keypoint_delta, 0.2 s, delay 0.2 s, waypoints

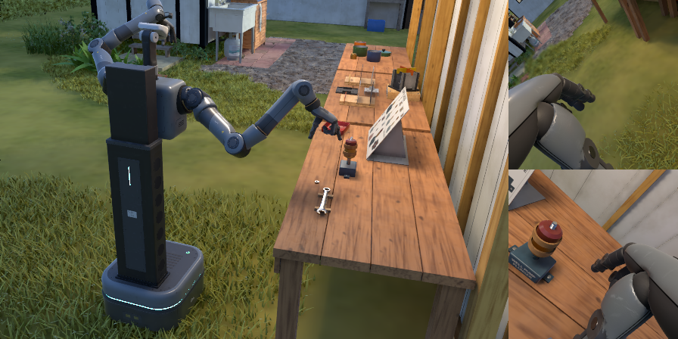R 315 674 1856, 1 100 -1, 99 -1 -14, 71, tips 17 -13 122, 29 106 124, 6 44 76, -13 40 67. L -445 466 2687, 0 100 0, -31 0 -95, 96, tips 17 13 122, 29 -106 123, 6 -107 125, -18 -107 121. Base. Camera 1719, 2 41 91, 100 -4 0

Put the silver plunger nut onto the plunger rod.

R492523492517499498482500503t500516500i499490502m500500500r500501499 L501500500499501501501501500
